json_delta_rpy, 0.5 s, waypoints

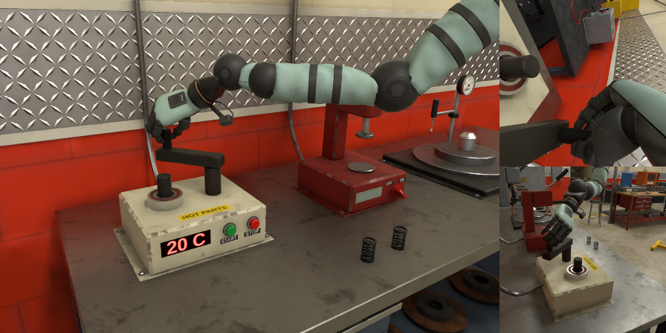R 535 -536 1112, -7 -68 -73, 99 -10 0, 15, tips 13 33 124, 22 63 126, 5 63 125, -12 56 122, -30 58 109. Camera 826 332 1367, -48 -80 -35, -86 51 1

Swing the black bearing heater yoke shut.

{"arm": {"position": {"x": 31.9, "y": 44.5, "z": 0.1}, "rotation": {"roll": 0.3, "pitch": -0.2, "yaw": 19.8}, "grip": 0.01, "thumb": {"thumb_x": 6.8, "thumb_y": 31.5, "thumb_z": -14.1}, "index": {"index_x": -2.0, "index_y": -18.7, "index_z": -6.9}, "middle": {"middle_x": 0.0, "middle_y": -12.3, "middle_z": -5.6}, "ring": {"ring_x": -0.5, "ring_y": 0.6, "ring_z": 0.0}}}
